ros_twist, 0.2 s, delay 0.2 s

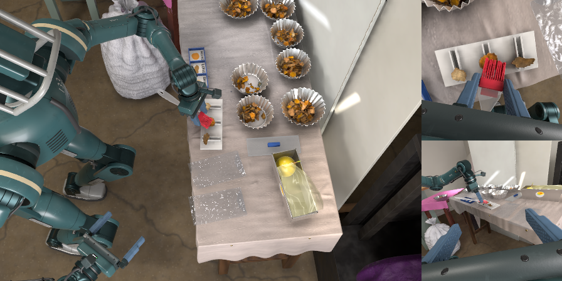R 340 -237 150, 46 89 -7, 89 -46 7, 110. L 472 196 47, 23 -6 -97, -27 -96 -1, 40. Base. Camera 620 -572 1471, -6 43 -90, 99 17 1

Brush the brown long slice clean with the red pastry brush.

right_twist: {linear: {x: 0.000, y: 0.000, z: 0.000}, angular: {x: 0.00, y: 0.00, z: 0.00}}
right_gripper: {position: 0.110}
left_twist: {linear: {x: 0.069, y: 0.061, z: 0.000}, angular: {x: 0.00, y: 0.00, z: 0.00}}
left_gripper: {position: 0.030}
cmd_vel: {linear: {x: 0.000, y: 0.000}, angular: {z: 0.00}}
